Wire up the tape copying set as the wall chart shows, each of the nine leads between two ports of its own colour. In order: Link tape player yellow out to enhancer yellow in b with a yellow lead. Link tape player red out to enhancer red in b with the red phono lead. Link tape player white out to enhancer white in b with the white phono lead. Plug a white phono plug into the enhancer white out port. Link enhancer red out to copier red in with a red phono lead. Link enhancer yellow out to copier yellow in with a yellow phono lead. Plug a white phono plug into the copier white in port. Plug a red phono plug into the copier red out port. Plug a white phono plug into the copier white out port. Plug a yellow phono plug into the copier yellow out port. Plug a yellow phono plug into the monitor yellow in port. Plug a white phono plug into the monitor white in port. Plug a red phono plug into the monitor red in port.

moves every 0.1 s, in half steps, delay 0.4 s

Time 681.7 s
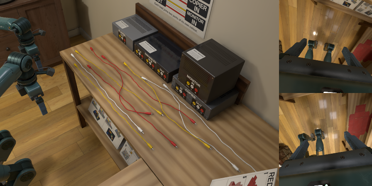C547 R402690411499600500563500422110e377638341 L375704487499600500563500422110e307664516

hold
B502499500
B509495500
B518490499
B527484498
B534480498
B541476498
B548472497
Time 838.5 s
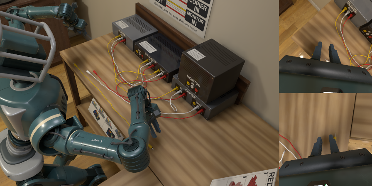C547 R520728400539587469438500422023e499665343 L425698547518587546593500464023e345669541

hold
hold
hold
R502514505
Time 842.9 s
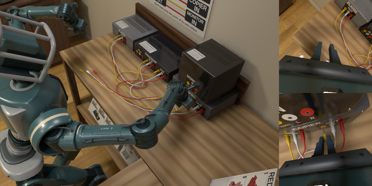C547 R564736450542586528557499418011e507675368 L425698547518587546593500464023e345669540

hold
R505504503498498499500
R511508506
R512508507
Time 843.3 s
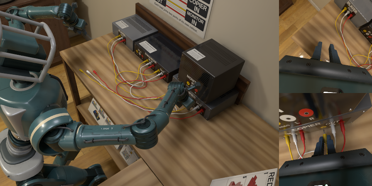C547 R565736450541586529557500418011e507675368 L425698547518587546593500464023e345669540

R512506507
R513502509
R517500511
R522498514
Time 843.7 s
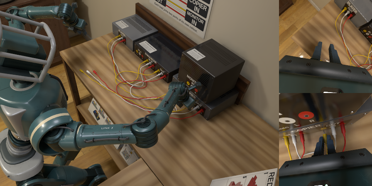C547 R566737451541587529558499419011e507676370 L425698547518587546593500464023e345669540

R524498515
R524498515
hold
hold
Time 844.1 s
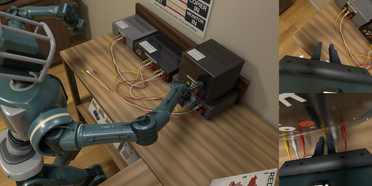C547 R568738453540587528558499419011e508677373 L425698547518587547593500464023e345669540

hold
R507500504502500496500
R500500500500500500500e497488496
R498500499e498488499
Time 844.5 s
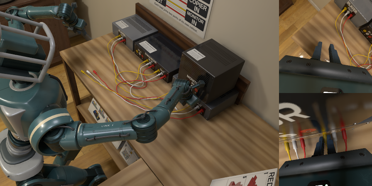C547 R569737454539588527558499419011e508678376 L424698547518587547593500464023e345669540

Re500498500
hold
hold
hold
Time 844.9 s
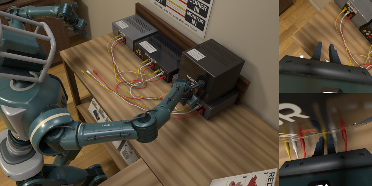C547 R569737454539588527558499419011e508677376 L425698547518587546593500464023e345669541

hold
R498500499500500500510
R498500499500500500509
hold
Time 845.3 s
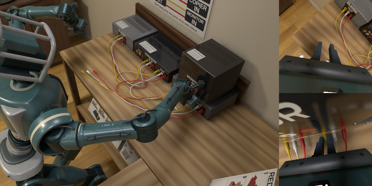C547 R569737454540588527558499419011e508677376 L425698547518587546593500464023e345669541

hold
R500498500
R496490498500498500500
R490480497500494500500
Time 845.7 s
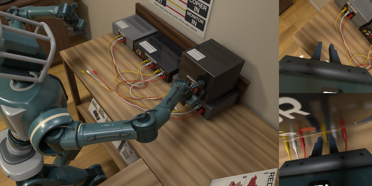C547 R569737454540588527558499419020e508677375 L425698547518587546593500464023e345669540

R472466501500488500500
R448460508500480500500
R420466525500472500500
R400480541500466500500e495480484
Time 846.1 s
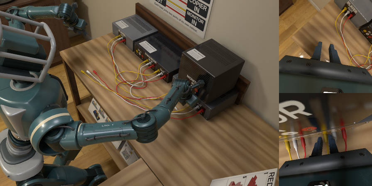C547 R569736453539588528559499419020e508676375 L425698547518587546593500464023e345669540

R386490552500462500500e497484494
R381496556500460500503e498488504
R380498558500458500500e499490515
R380498558500458500500
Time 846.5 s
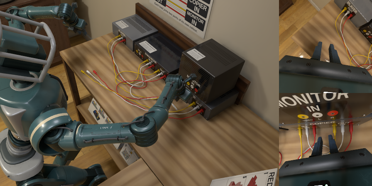C547 R559729455536588533569499428020e507673369 L425698547518587546593500464023e345669541

R377498559500460500500
R378498557502460501500
R378500557502460501500e497494544
R378498557502460501500e495492552
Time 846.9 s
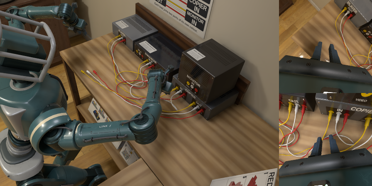C547 R531728468524587542589499454023e506670370 L425698547518587546593500464023e345669541

R380498558500460500500e493494560
R381498556499460502500e490496565
R380498558499460502500
R380498558502460501500
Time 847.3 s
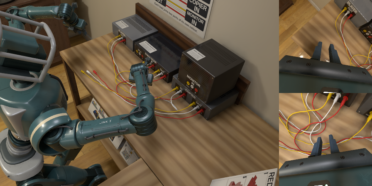C547 R505728480510587548598499481023e506669377 L425698547518587546593501464023e345669541

R378498557502460501500
R381498556502462501500e471504578
R381498556500462500500
R381498556500462500500
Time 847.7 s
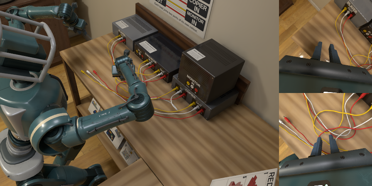C547 R482727490497587548600499507023e504668391 L425698547518587546593500464023e345669541

R379498555502460501500
R382498554502460501500e444516583
R391504550502462501500
R404514543502466501500
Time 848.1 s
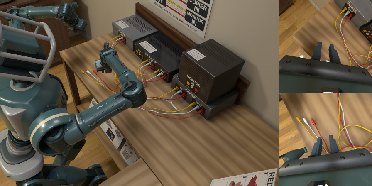C547 R453727504482587545592499538023e498669409 L425698547518587546593501464023e345669541

R434526530502472501500
R460532519500478500500
R484528509500486500500
R496520503
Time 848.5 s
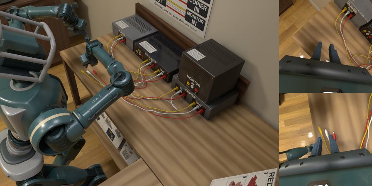C547 R429727514469587539578500563023e486673426 L425698547518587547593500464023e345669541

R503510499502498501500
hold
R500500500
hold
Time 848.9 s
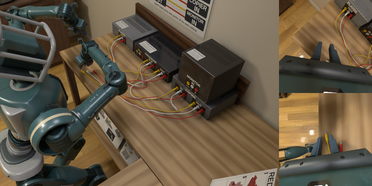C547 R422733518464587534568500573023e479680434 L425698547518587546593500464023e345669541

R499502502498500499497
R493512505
R486524508500500500497
R488538509500500500500
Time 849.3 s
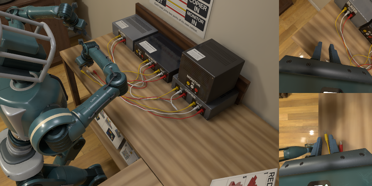C547 R422734518463586534568500574023e480682433 L425698547518587546593500464023e345669541

R494544506e492516507
R496536503
R500524500
R505514496501500498503
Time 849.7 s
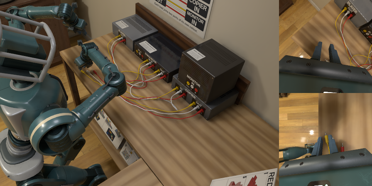C547 R420737519463587534568500574019e478683435 L425698547518587546593500464023e345669541

R509506491
R509502491
R507504495
R504506497
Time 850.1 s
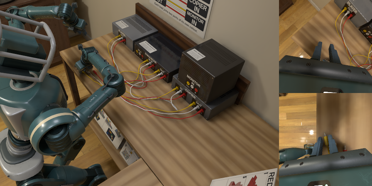C547 R419744520463587534568500574019e477686436 L425698547518587546593500464023e345669541

hold
hold
R503504499497500501478
hold
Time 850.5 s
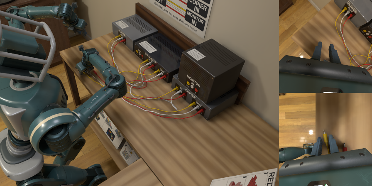C547 R421745518464587534568499574022e479686435 L425698547518587546593500464023e345669541

hold
hold
hold
hold
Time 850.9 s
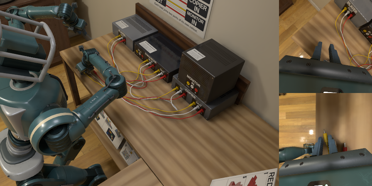C547 R421745518463587533567500574013e479686435 L425698547518587546593500464023e345669541

R499492497
R497478494500502500500
R492454486500504500500
R493436480500508500500
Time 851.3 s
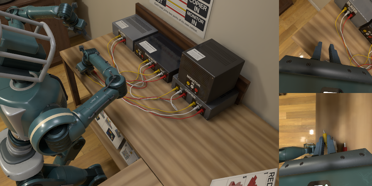C547 R421745518463587533567500574011e479687435 L425698547518587546593500464023e345669541

R504422472500512500500e517438477
R521420466500518500500
R551424460500526500500
R578428456499534502500
